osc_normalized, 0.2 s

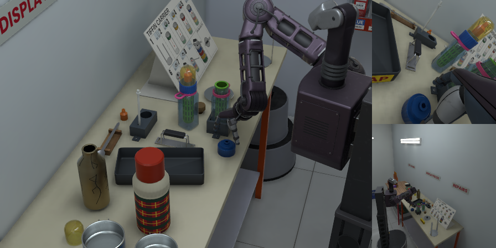R 361 -10 921, 0 0 -100, 95 -30 0, 81, tips 12 -8 104, 20 86 105, 5 87 106, -8 34 56, -18 33 50. Base. Camera -338 1240 2030, 45 -66 -60, -83 -56 -1

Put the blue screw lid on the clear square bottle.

[-0.007, -0.003, -0.121, 0.000, 0.000, 0.000, -0.76, 0.000, 0.045, -0.004, 0.001, -0.032, -0.004, 0.000, -0.026, -0.006, 0.000, 0.000, 0.000, 0.000, 0.000, 0.000, 0.000, 0.000, 0.000]
